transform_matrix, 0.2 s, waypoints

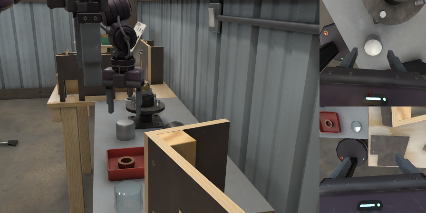R 390 -323 300, 0 0 -100, 14 -99 0, 110. L 463 116 87, 0 0 -100, 93 -36 0, 73. Base. Camera 414 -759 382, 16 94 -31, 99 -17 1
right matrix: 0.990 0.139 -0.004 0.390 0.139 -0.990 0.001 -0.323 -0.004 -0.001 -1.000 0.300; gripper: 0.110
left matrix: 0.364 0.931 0.002 0.463 0.931 -0.364 -0.001 0.116 0.000 0.003 -1.000 0.087; gripper: 0.073
base: 0.000 0.000 0.000

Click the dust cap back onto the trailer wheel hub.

right matrix: 0.991 0.135 -0.004 0.390 0.134 -0.991 -0.001 -0.323 -0.005 0.001 -1.000 0.300
left matrix: 0.357 0.934 0.000 0.463 0.934 -0.357 -0.002 0.116 -0.002 0.001 -1.000 0.070
base: -0.001 0.000 0.001
